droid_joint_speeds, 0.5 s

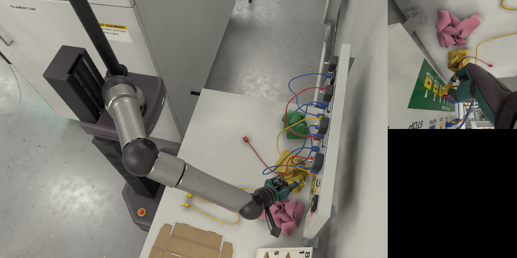R joints 49 73 43 69 15 47 102, 701 -94 206, 71 70 -7, -28 18 -94, 0, tips 13 39 124, 19 59 125, 7 45 62, -10 43 56, -22 41 51. Torso joints 807. Base. Camera 635 -531 1276, -27 45 -85, 94 30 -14

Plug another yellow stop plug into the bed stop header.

[-0.04, 0.06, 0.05, -0.11, -0.07, 0.00, 0.06, 1.00, 0.000, 0.000, 0.000, 0.000, 0.000, 0.000, 0.000, 0.000, 0.000, 0.000, 0.000, 0.000, 0.000, 0.000, 0.000, 0.002, 0.000, 0.000, 0.000]
